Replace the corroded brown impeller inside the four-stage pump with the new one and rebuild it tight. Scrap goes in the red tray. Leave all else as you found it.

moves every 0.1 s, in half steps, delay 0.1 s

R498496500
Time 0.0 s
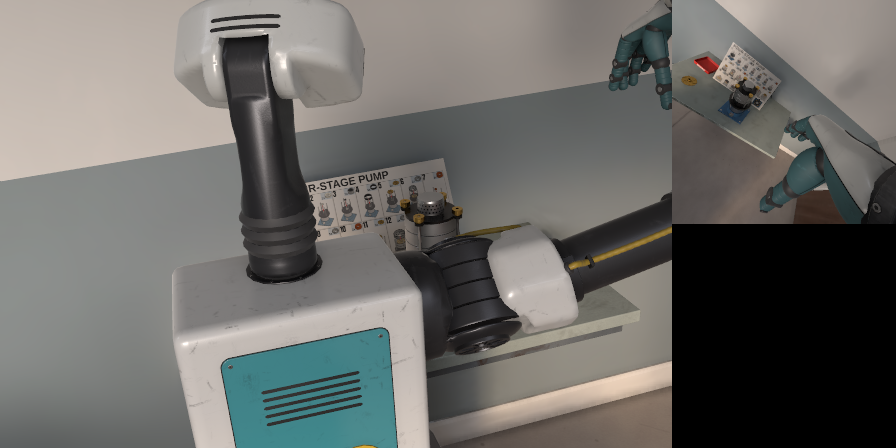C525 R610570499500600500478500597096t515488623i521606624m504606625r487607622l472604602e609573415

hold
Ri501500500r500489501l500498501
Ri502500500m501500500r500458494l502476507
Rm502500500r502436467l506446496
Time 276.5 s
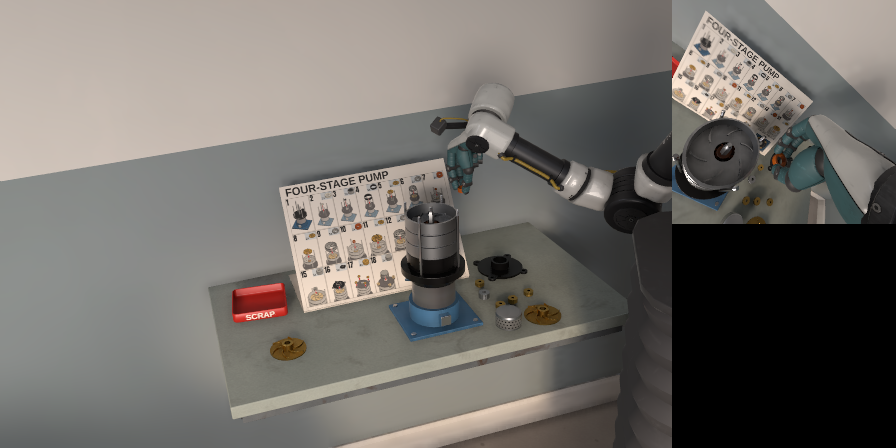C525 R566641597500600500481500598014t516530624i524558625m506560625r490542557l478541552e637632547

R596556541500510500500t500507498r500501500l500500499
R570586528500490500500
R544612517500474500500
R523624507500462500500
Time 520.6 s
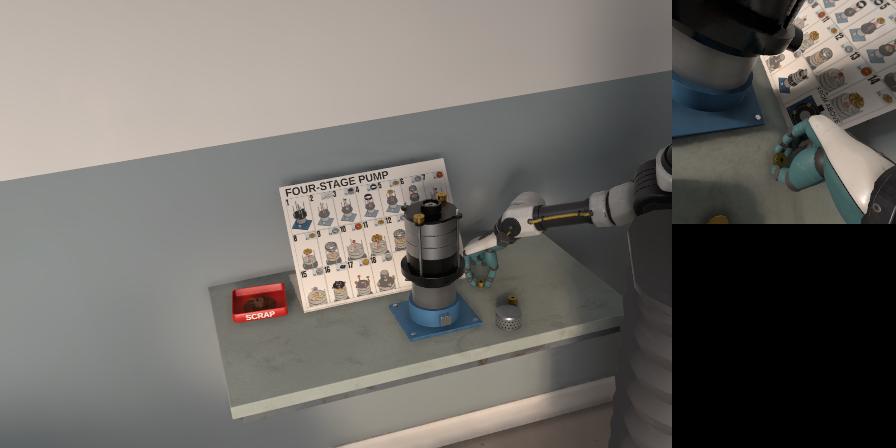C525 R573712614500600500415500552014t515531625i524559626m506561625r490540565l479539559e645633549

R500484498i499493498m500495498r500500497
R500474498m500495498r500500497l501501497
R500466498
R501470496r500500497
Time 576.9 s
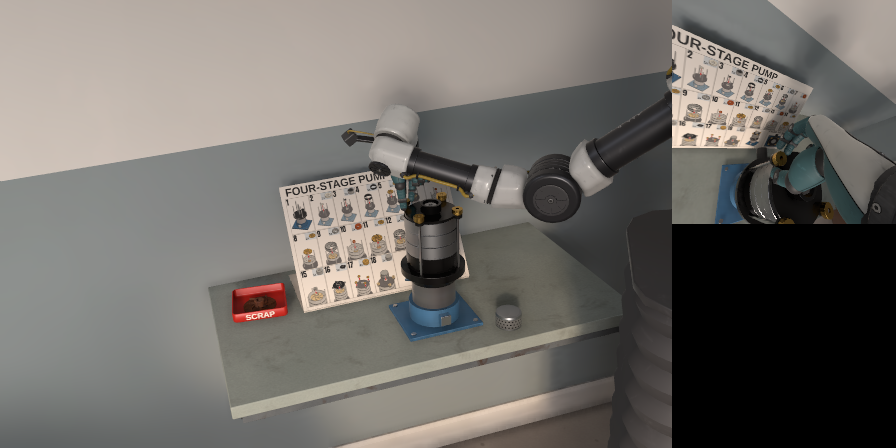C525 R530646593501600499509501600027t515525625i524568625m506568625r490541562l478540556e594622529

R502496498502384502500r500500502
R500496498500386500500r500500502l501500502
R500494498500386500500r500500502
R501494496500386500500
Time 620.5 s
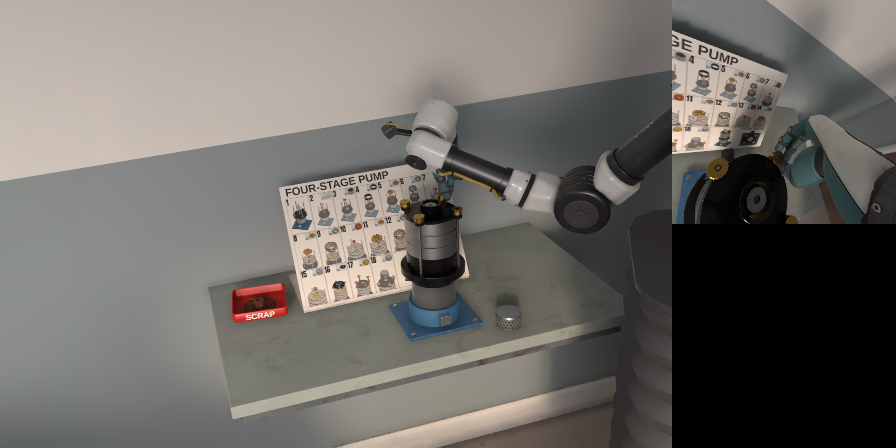C525 R551646598500600500537500593009t507536623i524563626m506558624r490542556l478542551e605627535

Rt507468502i501524500m500528502r500497507l501498508
Rt503474500i500521499m500523500r500499507l501498507
Rt502481499i499511499
Rt503481499r500500502
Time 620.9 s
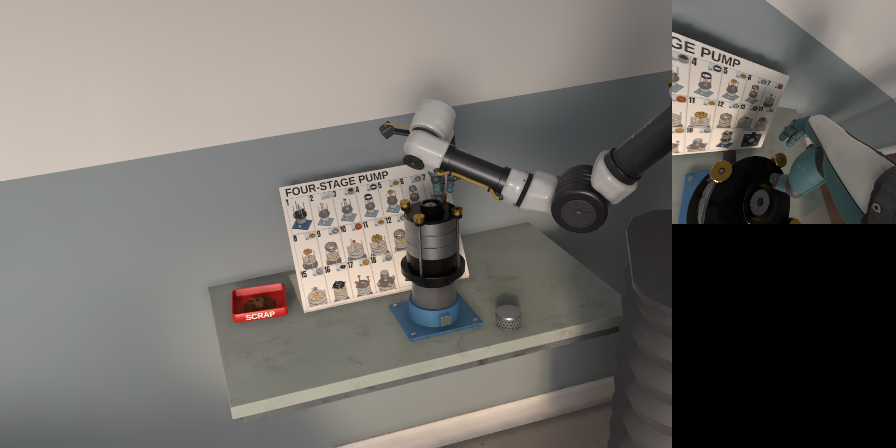C525 R550646599500600500537500593057t513516625i524588625m506588626r490540565l479539559e604627536

Rt503480499r500501501
Rt503478498
R496498489t502477498
Rt502475497
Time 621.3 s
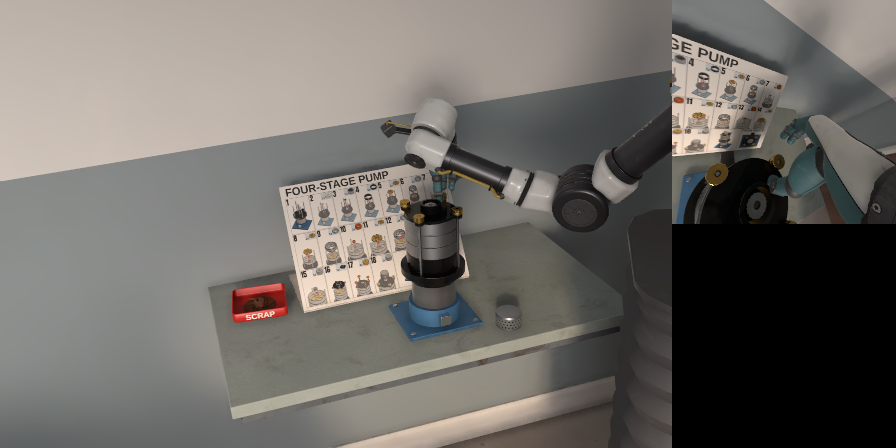C525 R551646600500600501537499593061t515514624i524590626m506589626r490540566l479539559e605627536

Rt502474497
Rt503473496
Rt503472496
R492494486t504472495
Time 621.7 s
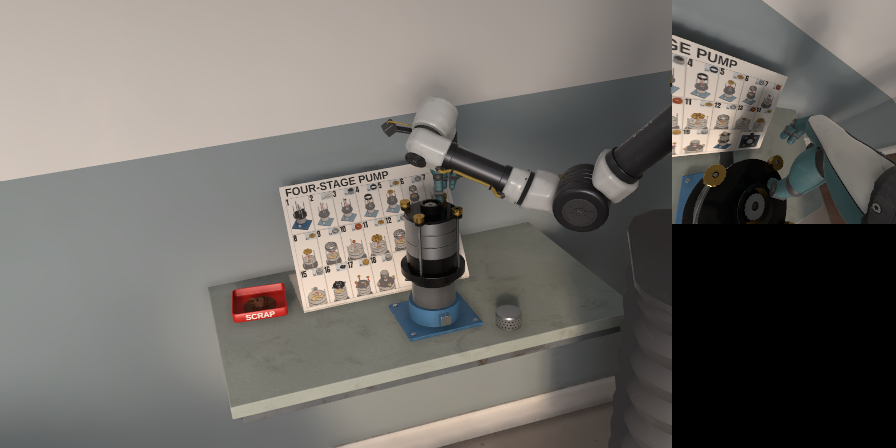C525 R551645600500600500537500593066t512508625i524590626m506589626r490541566l479539559e605627536

R490478488500496500500t507473495
R492458488500484500500t509475495
R494436487500460502500t512478496
R510438478498436502500t512486497
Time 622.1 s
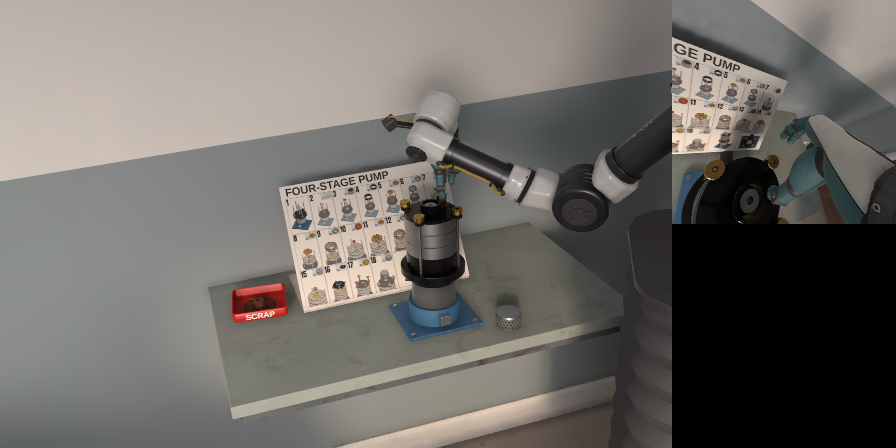C525 R550639598500600500525500597087t518487621i524590626m506589626r490541566l479539559e605627536

R539462469500420500500t499512503
R561488457500410500500t495517504
R573504447500408500500t495515503
R570512444500414500500
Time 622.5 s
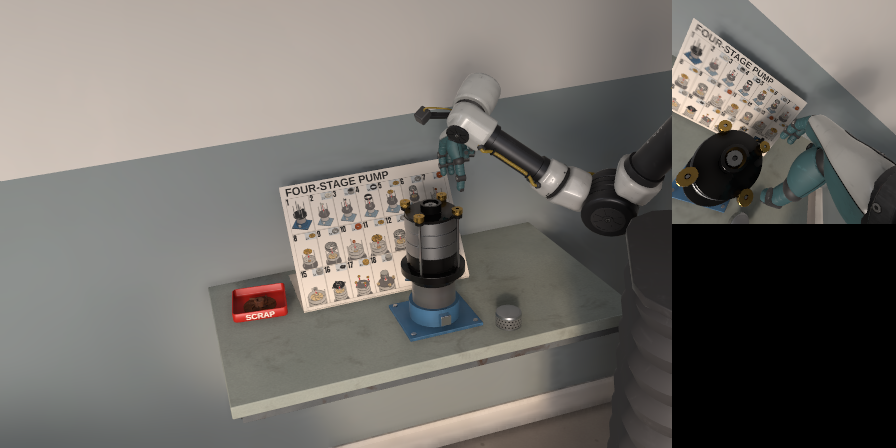C525 R560635591500600501469499595074t516501624i524590626m506589626r490541566l479539559e628634543

R559524448500428500500
R546534454498442500500
R539540459498452500500
R536564460498462500500
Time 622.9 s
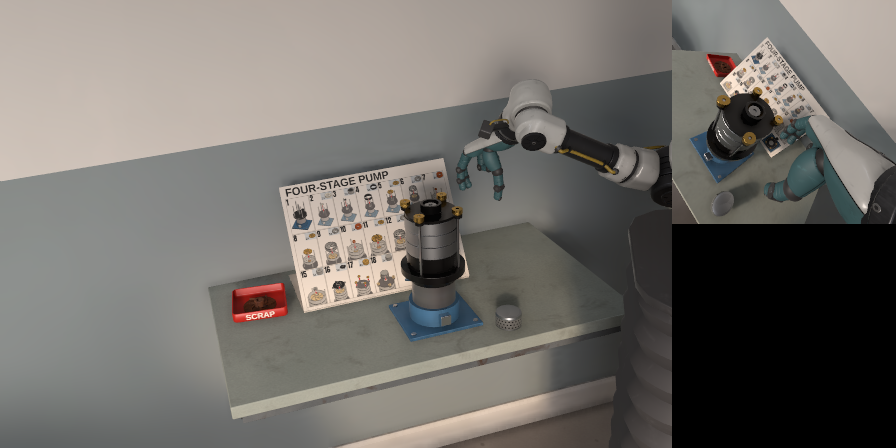C525 R570641582500600502432499573070t516504625i524590626m506589626r490541566l479539559e661624558

R534596464498474500500
R528624471496490501500
R523634478498502502500
R518636481500510500500
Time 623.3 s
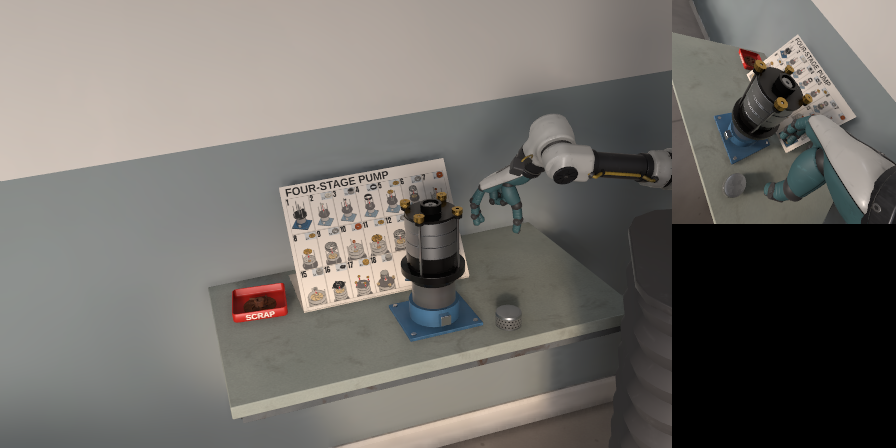C525 R577666576500600500425500567070t516504625i524590626m506589626r490541566l479539559e674628548

R516638483502512500500
R516632483500510500500
R517624485500510500500
R512600488
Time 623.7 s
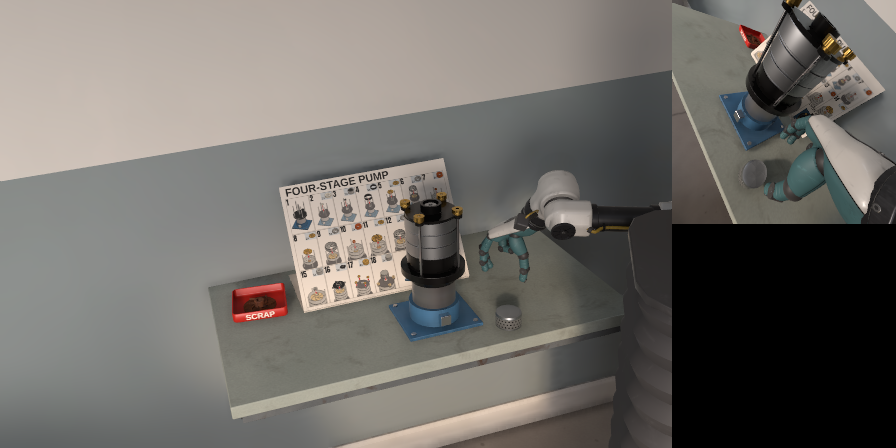C525 R580689574500600500430500571070t516504625i524590626m506589626r490541566l479539559e672639527

R508574491500506500500
R501538496
R500514498
R498500500502500500500
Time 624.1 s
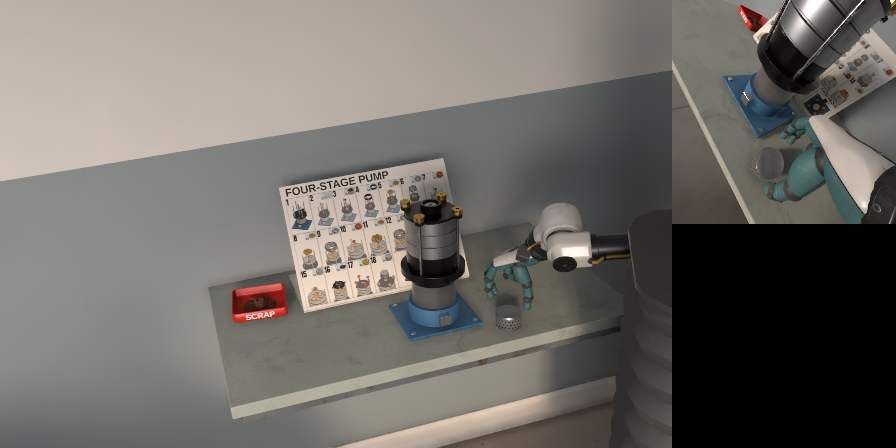C525 R581699573500600500431500573070t516504625i524590626m506589626r490541566l479539559e671641522

hold
hold
R498510498
R498522498
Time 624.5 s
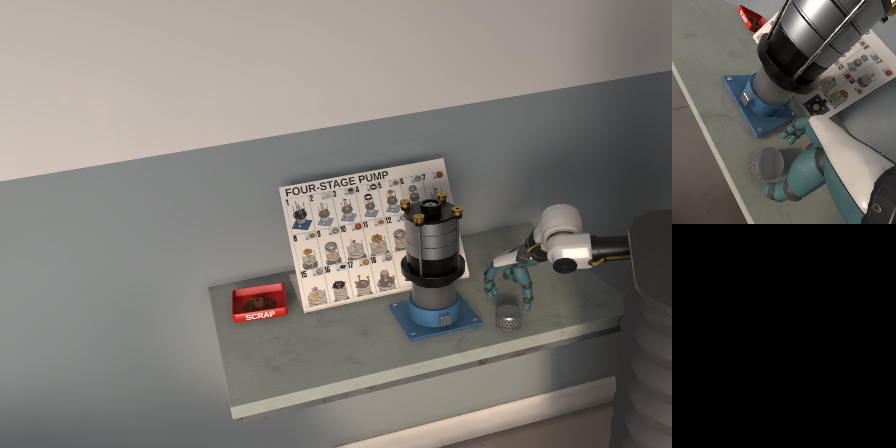C525 R581700573500600500431500573070t516504625i524590626m506589626r490541566l479539559e671641522

R498536498
R498538498
R498536498
R498526498
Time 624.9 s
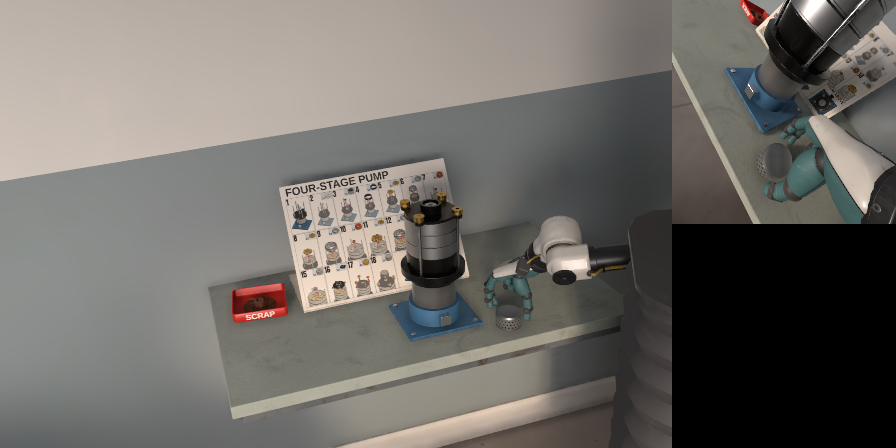C525 R581707573500600500431500573070t516504625i524590626m506589626r490541566l479539559e668642519

R498514500
R500504500
hold
hold
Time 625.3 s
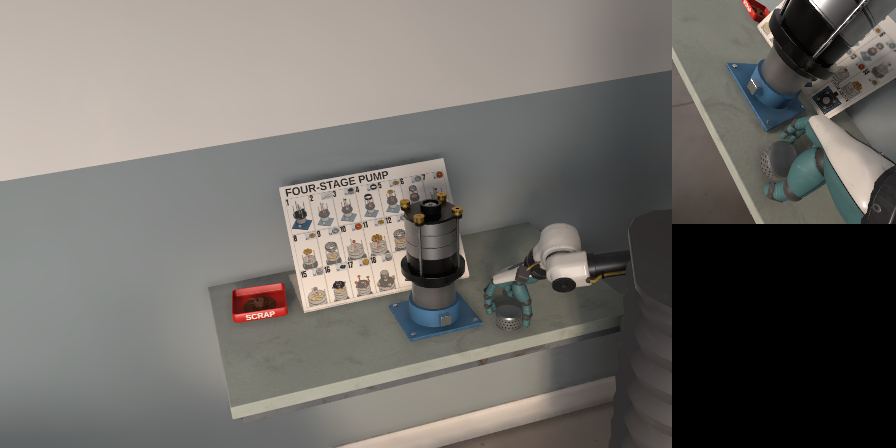C525 R581710573500600500431500573070t516504625i524590626m506589626r490541566l479539559e668642519

hold
hold
hold
R496498499
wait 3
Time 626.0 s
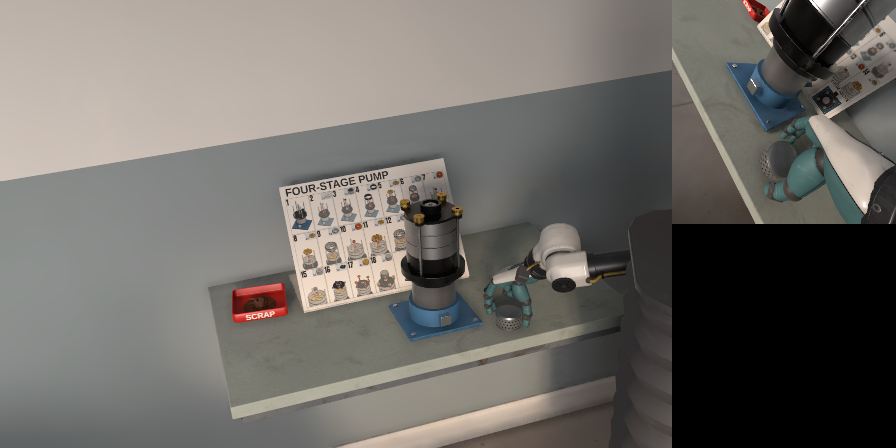C525 R581710573500600500431500573070t516504625i524590626m506589626r490541566l479539559e667642519

Rt499504500i500496500m500495500
hold
Ri500496500m500495500
Rt500503500i500496500m500495500
Rt500503500i500496500m500495500
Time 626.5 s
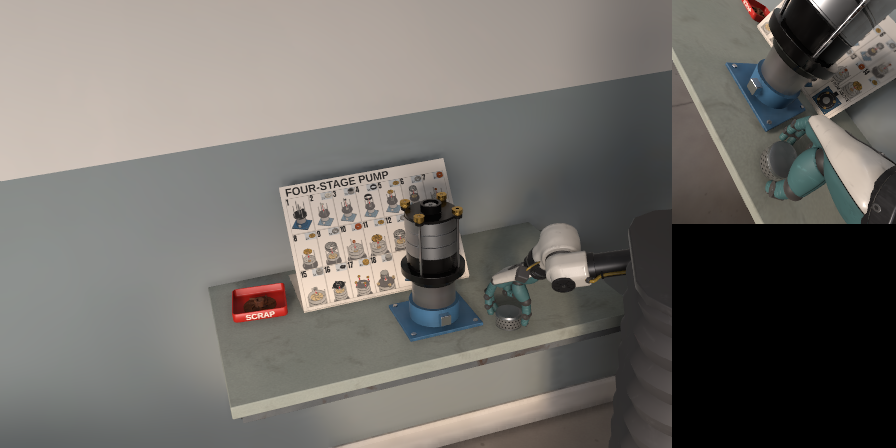C525 R581710573500600500431500573062t515507625i524586626m506584626r490541566l479539559e667642519

Rt500503500i500496500m500495500
Rt500504500i500495500m500495500
Rt500504500i500495500m500494500
Rt500504500i500495500m500494500
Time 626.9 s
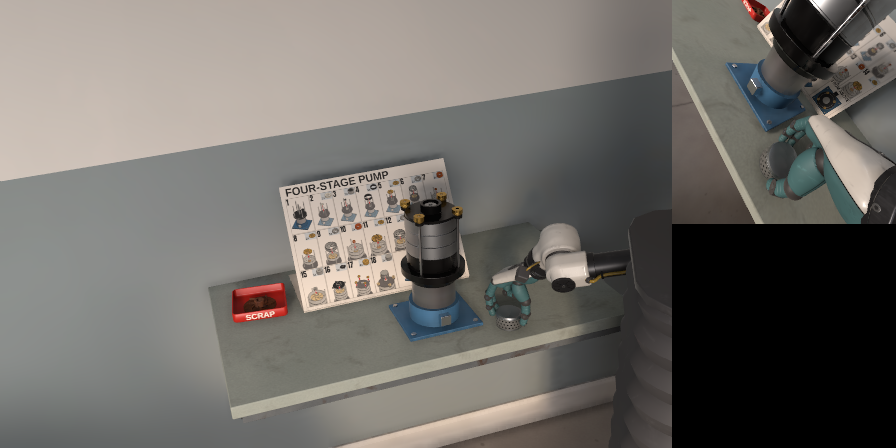C525 R581710573500600500431500573053t515511625i524580626m506579626r490541566l479539559e667642519

Rt500499500i500495500m500500499
Ri500494500
Rt501509499i499496499m500494498
Rt502531494i498487497m500484496r500500498l500500498
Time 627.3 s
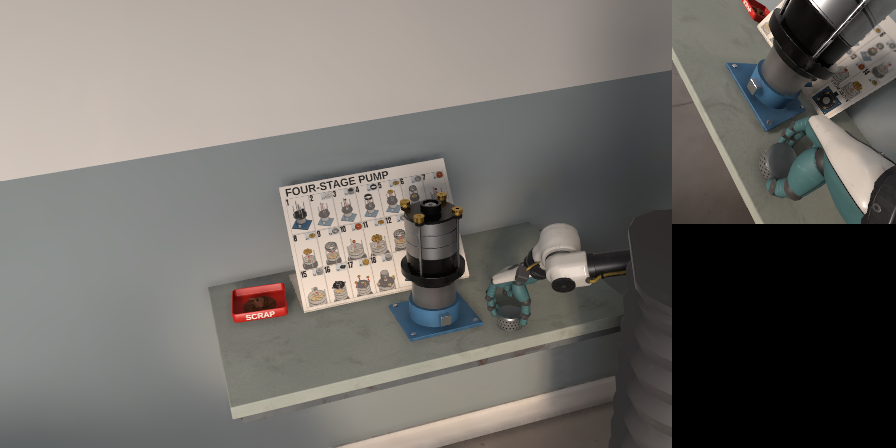C525 R581710573500600500431500573052t515509625i524575626m506578625r490541566l479539559e667642519

Rt504548485i498479494m499477492r500500497l501500497
Rt505552481i498475493m499475491
R498490500t505552480i497473492m499473490r500500497l501501497
R498480500r500500497
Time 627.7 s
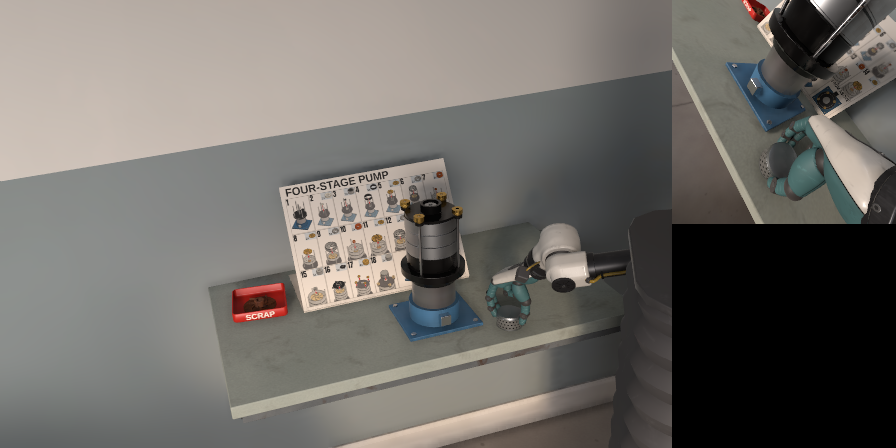C525 R581710573500600500431500573046t515514624i525575625m505575625r490540563l479539557e667642519

R500470500l500500498
R500468498t505549483i497474493m501474491r500500497l500500498
R498476498t503541488i498478495m501478493l500500498
Rt503540488i498479495r500501497l500501498
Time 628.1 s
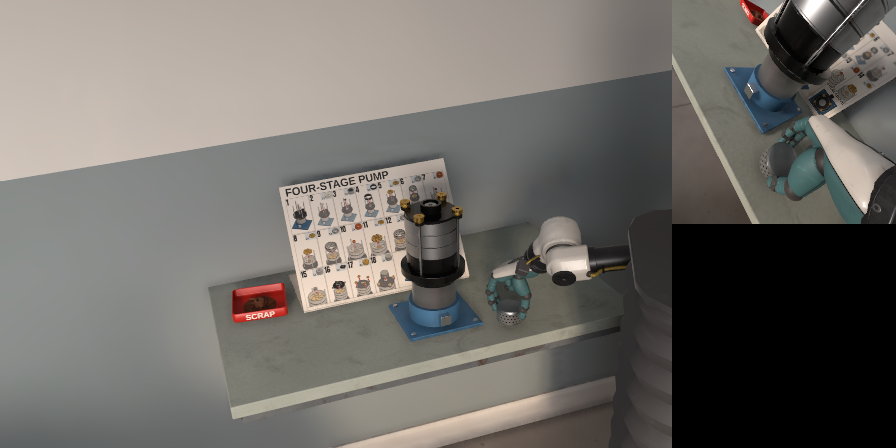C525 R581705573500600500431500573047t515513624i524575625m506575625r491540559l479540554e669642520

Rt504545485i497476494m499476491l500501498
Rt505550481i496474492m499474489
Rt505552480i496473492m500473489r499501499l500501499
R498488498r499501499
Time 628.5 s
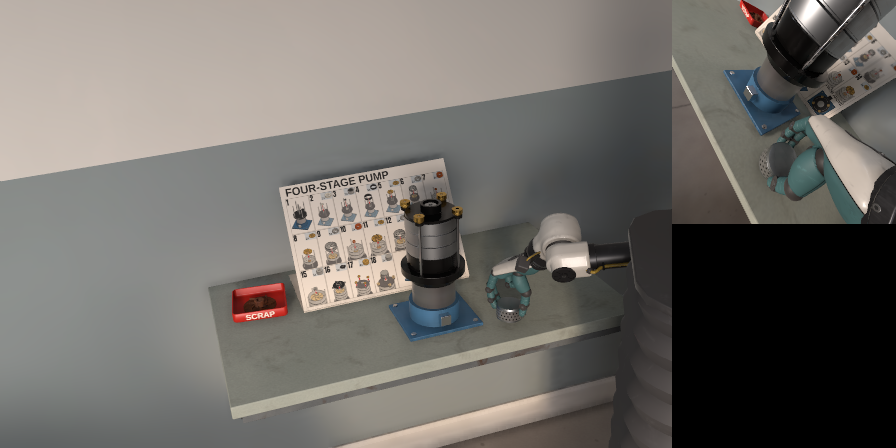C525 R581704573500600500431500573046t515514624i524575626m505575625r491541557l479541552e669642520

R498472498
R496444501500502500500
R489418504500504498500
R483396505500506500500
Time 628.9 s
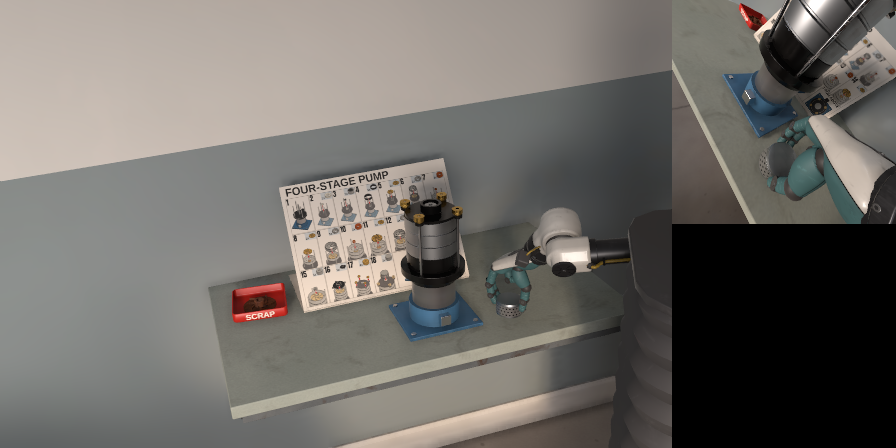C525 R581697573500600500432499573047t515513624i524575626m507575625r490542557l478541551e670640523

R479380504500508500500
R477376504498510500500
R475370505498510498500
R476370506500508498500
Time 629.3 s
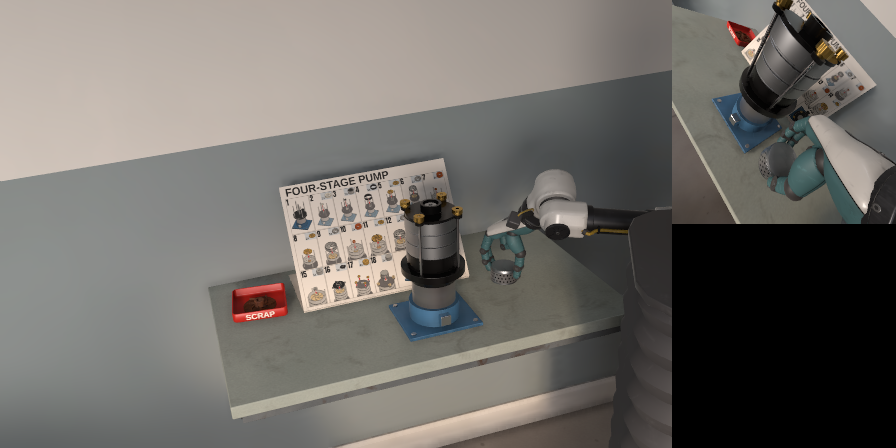C525 R577675574500600500436500577047t515513624i524575626m507575625r490542556l478541551e667639531

R476372506500508498500
R474374507500510500500
R470374508500510500500
R455384514500510500500
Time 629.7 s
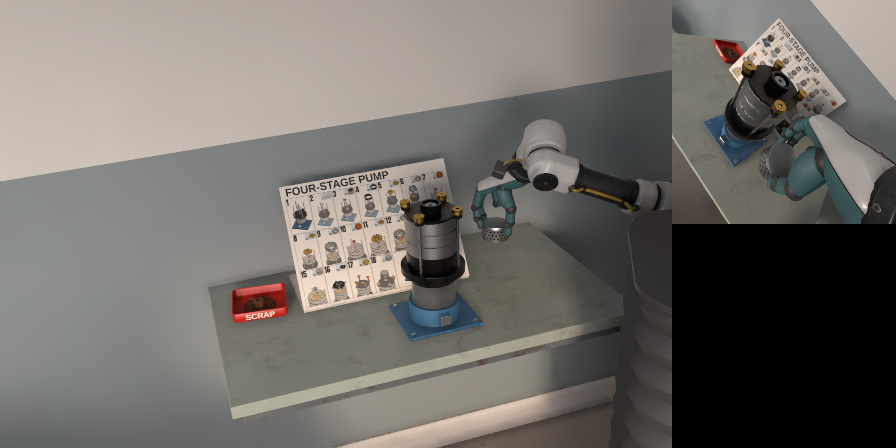C525 R572650576500600500441500581047t515513624i524575626m507575625r490542556l478541551e655637541

R435398520500510498500
R411422528500510500500
R392450532500510500500
R390480534500510500500
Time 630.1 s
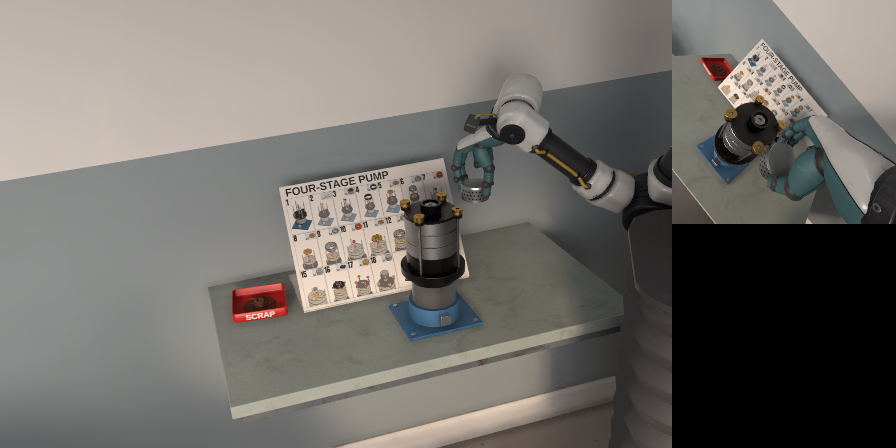C525 R559632581500600500447500585047t515513624i524575626m507575625r490542556l478541551e625635539

R403506528500508498500
R433524522502508500500
R469536510
R495534503
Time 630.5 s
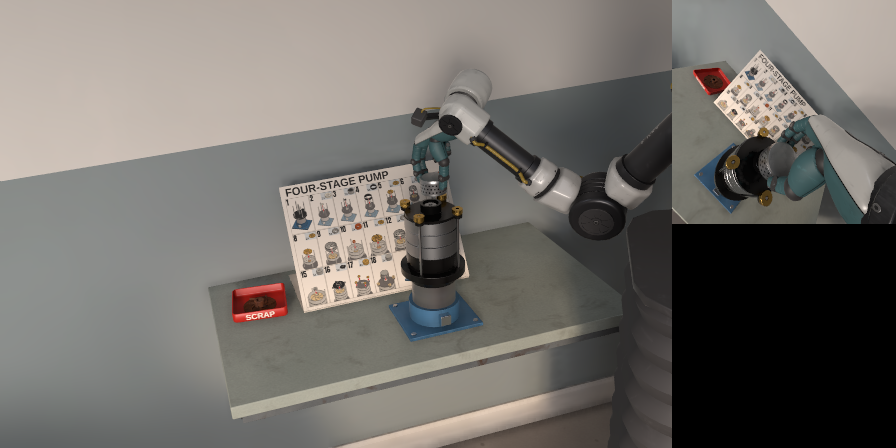C525 R542634586501600499452501588047t515513624i524575626m507575625r490542556l478541551e611632535

hold
hold
hold
R499498496
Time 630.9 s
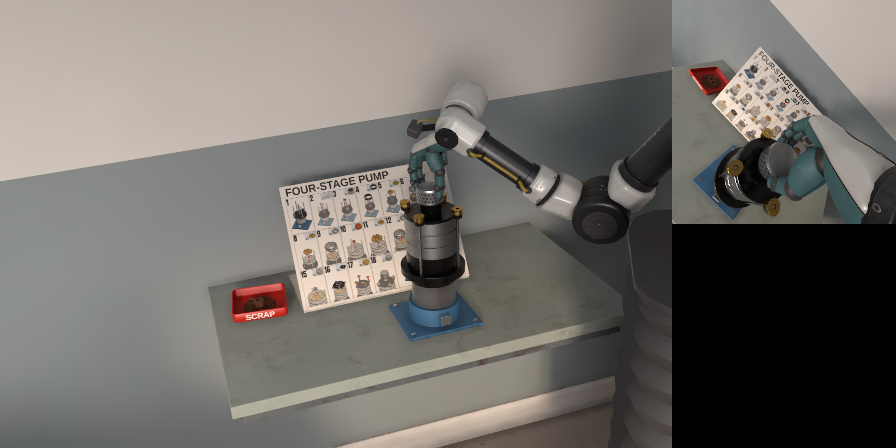C525 R542638587500600500452500588047t515513624i524575626m507575625r490542556l478541551e613633534

hold
R503502496
R505508497
R505514497
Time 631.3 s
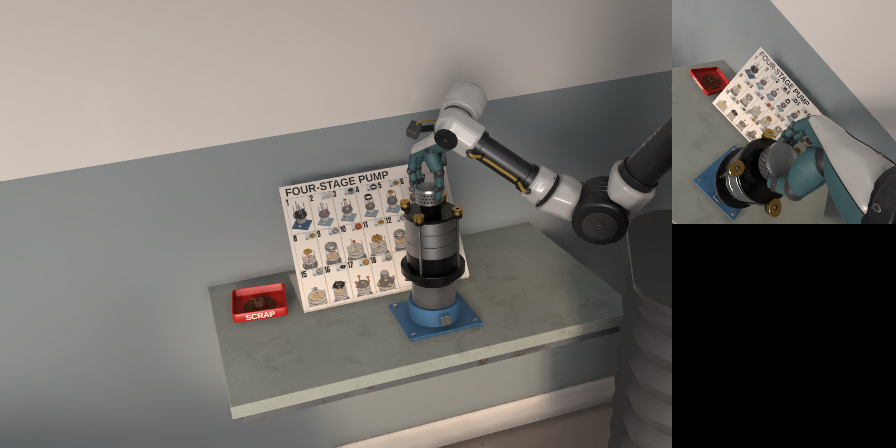C525 R542639586500600500452500588047t515513624i524575626m507575625r490542556l478541551e614633534

R503516496
R501512496
hold
hold
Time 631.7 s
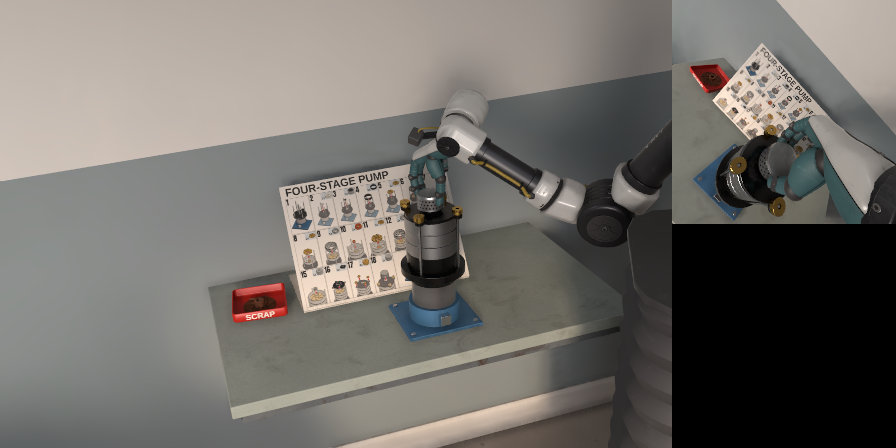C525 R542642586500600500452500588047t515513624i524575626m507575625r490542556l478541551e615634533

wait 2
R501502496t507552480m499472489r500501499
R501510496
R501516496
R501516496
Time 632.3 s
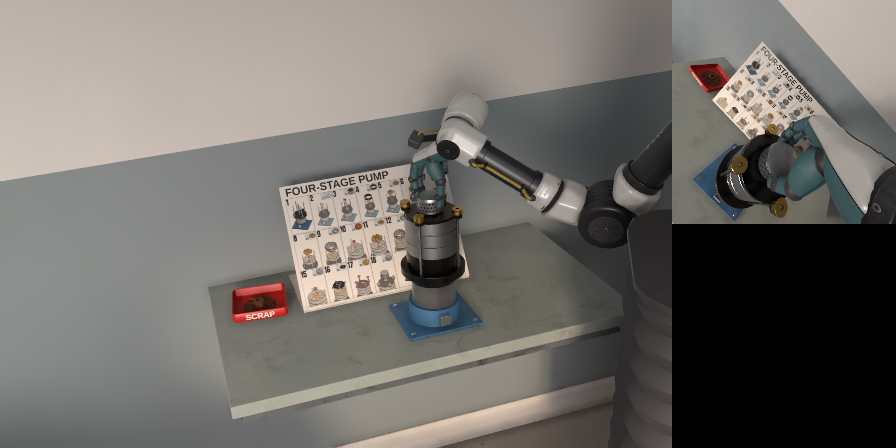C525 R542643587500600500452500588047t515513624i524575625m507575625r490543556l478541551e616635533

R499518496
R499524496
R499530496
R499536496t506552480m498473490
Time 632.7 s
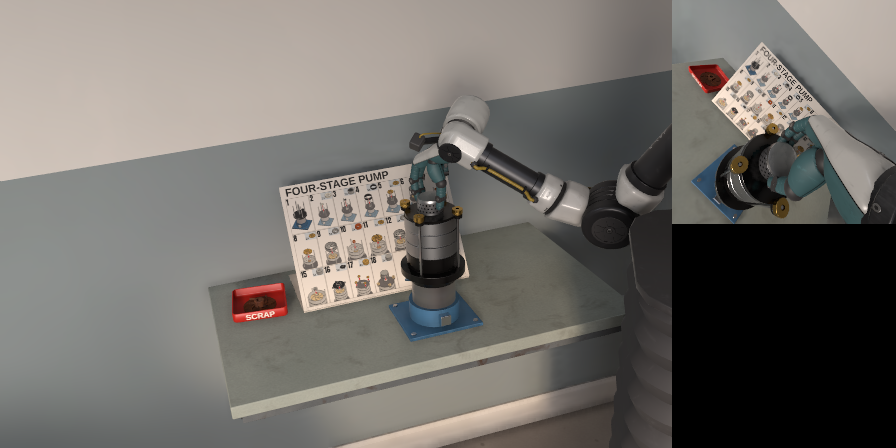C525 R542644587499600501452498588047t515513624i524575625m508575625r490543556l478541551e616635533

R499536496
hold
hold
R499526496
R499520496
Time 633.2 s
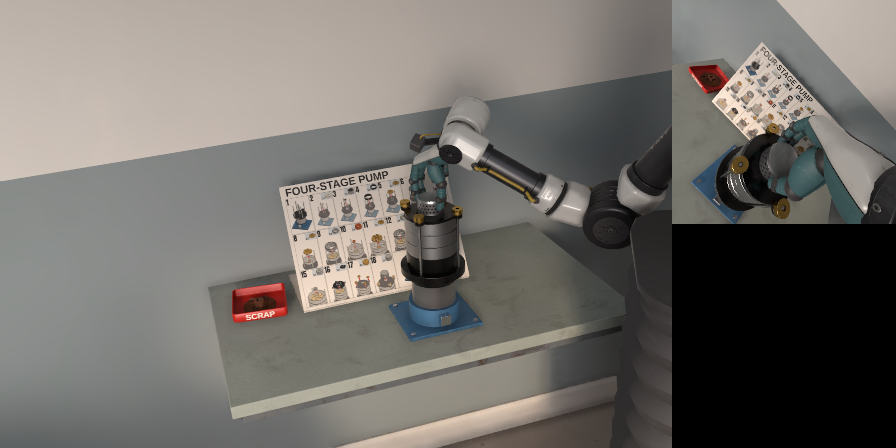C525 R542644587498600501452498588047t514513624i524575625m507575625r490543556l478541551e616635533

R499512496
R499504494
R499498494
R499492494
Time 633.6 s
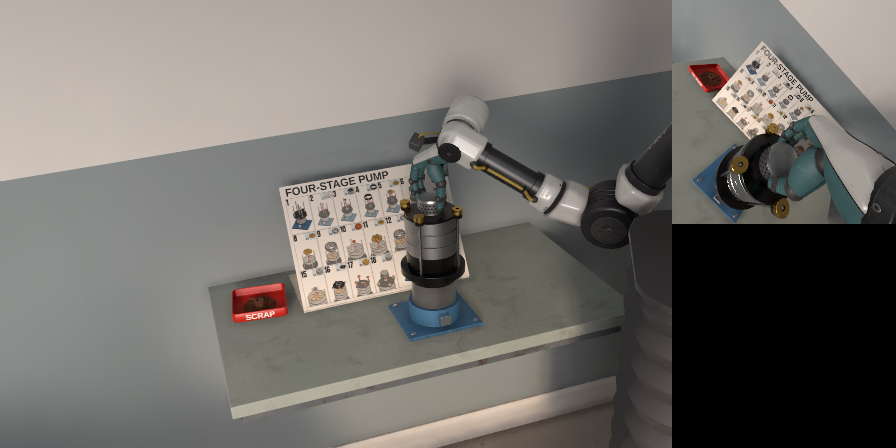C525 R542644587500600500452500588047t514513624i524575625m507575625r490543556l478541551e616635533

hold
R499492496
hold
hold
Rt503528494i498486497m499486496
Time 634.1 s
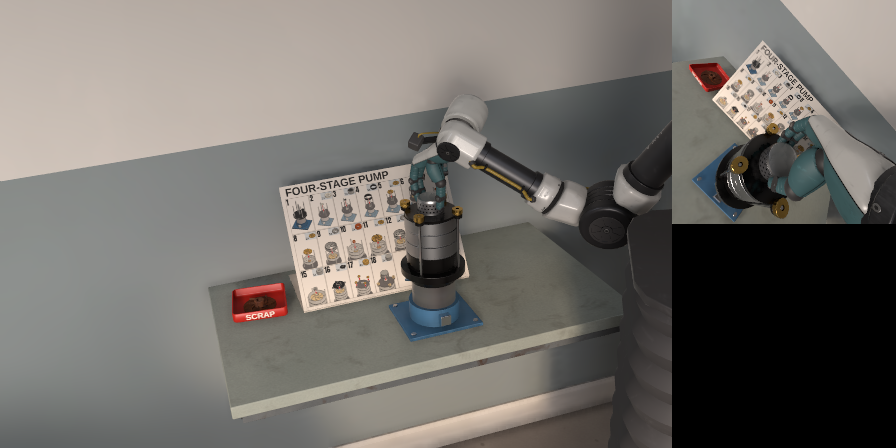C525 R542644587500600500452500588047t514513624i524575625m506575625r490543556l478541551e616635532

Rt500499500i500499500m500499500
Rt500498500i500502500m500502500
Rt500496500i500504500m501504500
Rt501492499i500510500m501510500r500499502l500499502
Rt502482499i499522500m500523499r500497503l500499504
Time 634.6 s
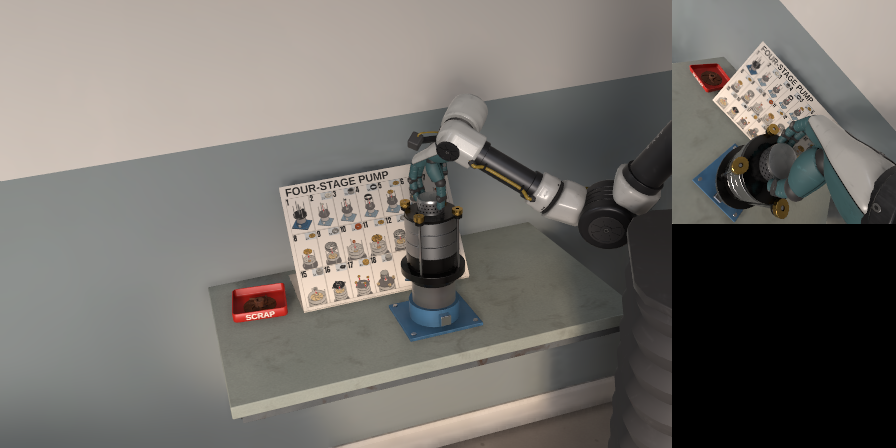C525 R542643586500600500452500588057t514508624i525580626m507580626r490543556l478541551e615634532

Rt501487500i499517500m500518500r500498506l500499503
Rt501493500i499509499m500509499r500499504l501499505
Rt500501500
Rm500498500r500500502l501499504
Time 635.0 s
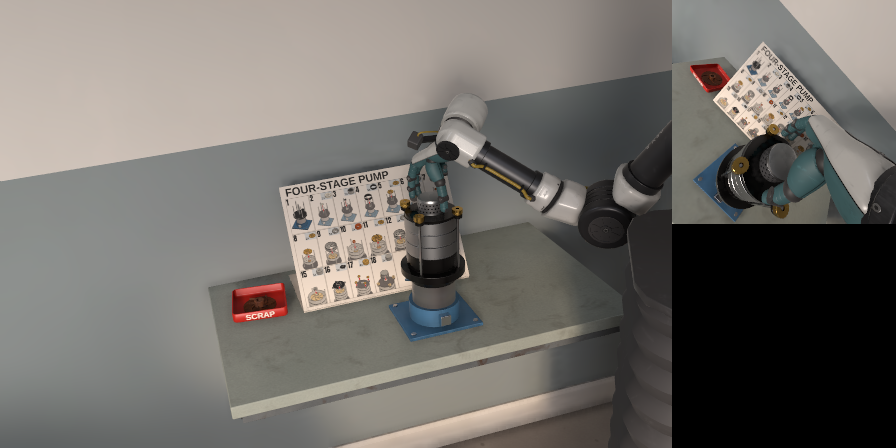C525 R542643586500600500452500588085t515496624i524596625m507596625r490540562l479540557e615634533

R503486496r500500502
R503468496t500501500r500500502
R501446504500498500500r500500502l500500501
R502430521500492500500r500500502
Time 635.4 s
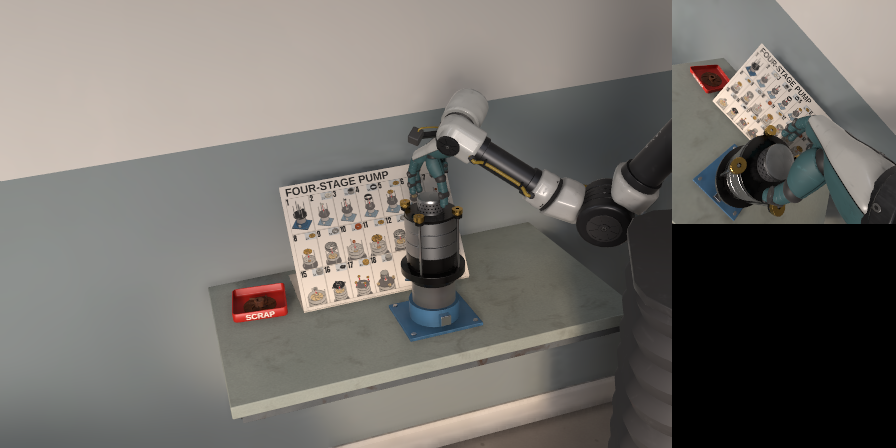C525 R542638587500600500452500588083t515497624i524596625m507596625r490540564l479539559e614633534

R507428550500484500500r500500502
R514438584500474500500
R519454603500466500500
R518460607500464500500
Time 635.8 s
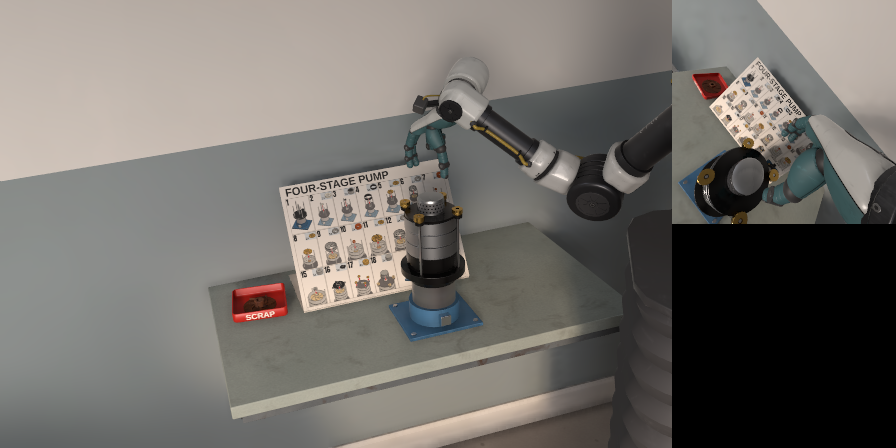C525 R544627601501600500439500579083t515498624i524596625m507596625r490540566l479539559e618624552

R515464591500470500500
R509470567502478502500
R505480538502486502500
hold
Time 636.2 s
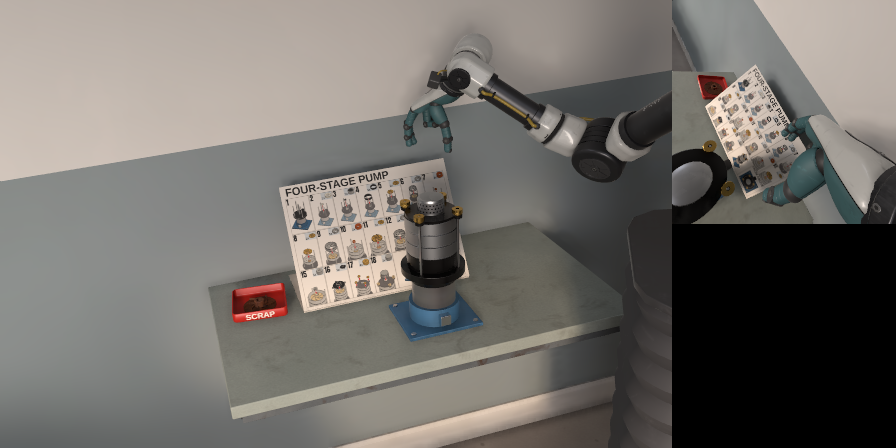C525 R546622616500600500427500568083t515498624i524596625m507596625r490540566l479539559e623614564

hold
hold
hold
hold
hold
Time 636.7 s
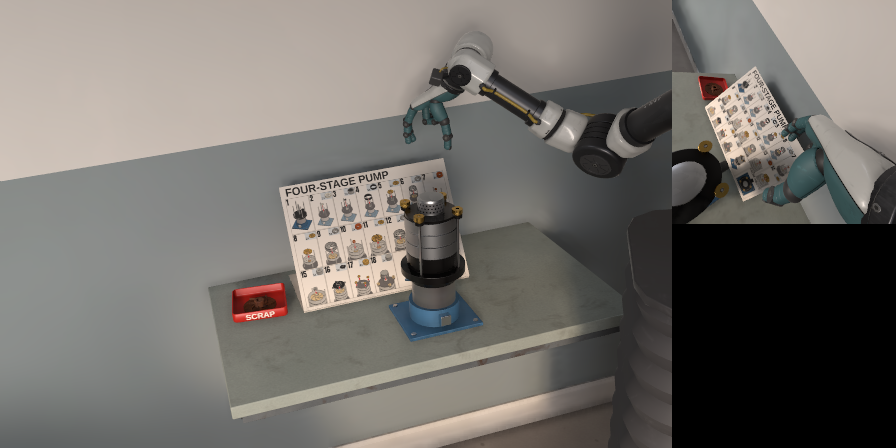C525 R546622616500600500426500567083t515498624i524596625m507596625r490540566l479539559e623614564

R503496496
hold
hold
hold
hold
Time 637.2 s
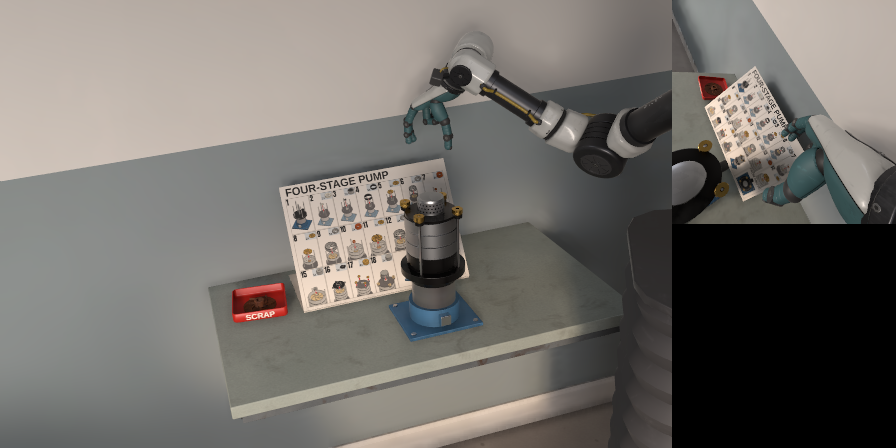C525 R546622616500600500426500567083t515498624i524596625m507596625r490540566l479539559e624614564

hold
hold
hold
hold
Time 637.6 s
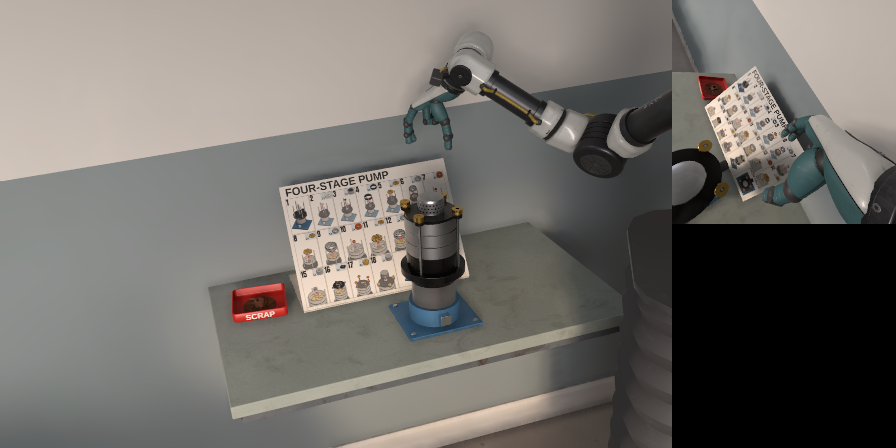C525 R546622616500600500426500568083t515498624i524596625m507596625r490540566l479539559e624614564

hold
hold
hold
hold
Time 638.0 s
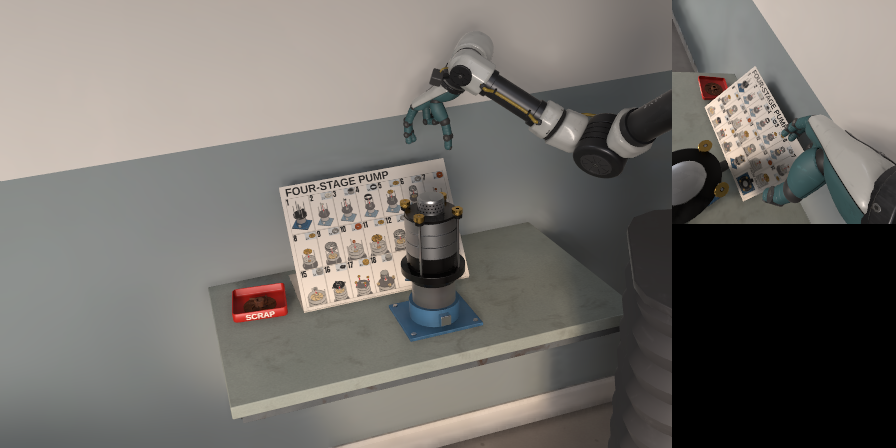C525 R546622616500600500426500568083t515498624i524596625m507596625r490540566l479539559e624614564

done
